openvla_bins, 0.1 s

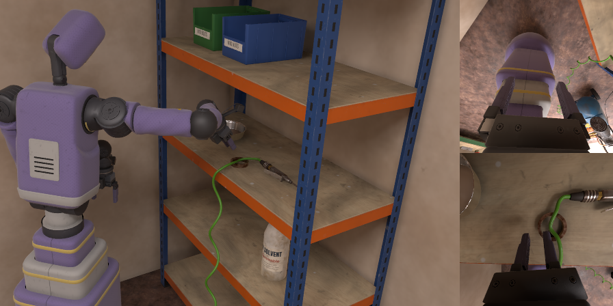R 1 -28 1676, 42 62 67, 61 35 -71, 21. L -427 151 1682, -5 91 41, 97 13 -18, 68. Camera 1526, 4 -91 -41

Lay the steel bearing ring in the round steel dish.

128 128 128 128 128 128 79 128 133 130 128 128 128 255
